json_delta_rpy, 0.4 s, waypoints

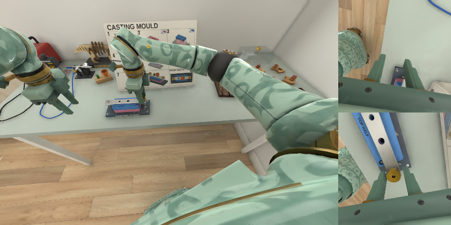R 556 -75 73, 0 0 -100, 88 -47 0, 35. L 589 180 109, 0 0 -100, 93 -37 0, 38. Base. Camera 193 -32 431, 53 -26 -81, -43 -90 0

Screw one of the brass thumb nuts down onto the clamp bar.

{"right": {"position": {"x": -0.3, "y": 1.2, "z": 1.2}, "rotation": {"roll": 0.1, "pitch": 0.2, "yaw": 50.6}}, "left": {"position": {"x": -0.4, "y": -0.1, "z": 0.3}, "rotation": {"roll": 0.0, "pitch": -0.1, "yaw": -0.1}}, "base": {"forward": -0.1, "left": 0.0, "turn_left": 0.0}}
